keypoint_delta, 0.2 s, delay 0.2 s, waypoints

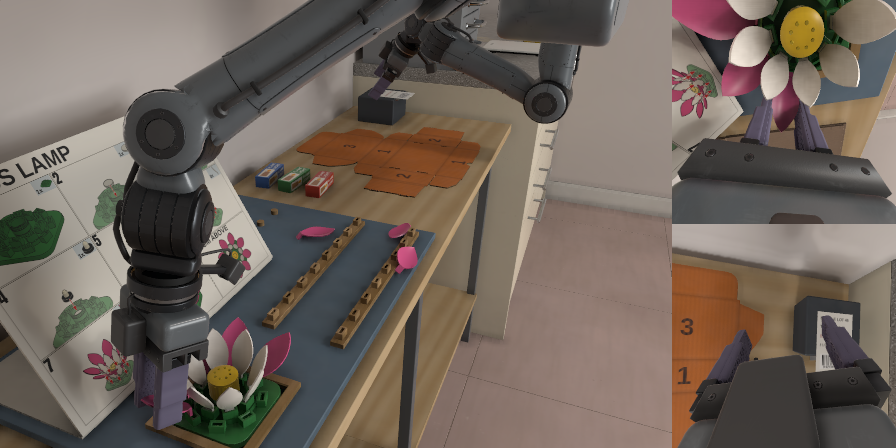R 113 380 1567, -48 79 39, 20 -33 92, 94. L -187 442 449, -15 98 -14, 68 0 -73, 31. Base. Camera 512, 0 46 89, 100 0 0

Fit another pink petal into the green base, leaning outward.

R500500500 L500505501498500503504500496 B500500500
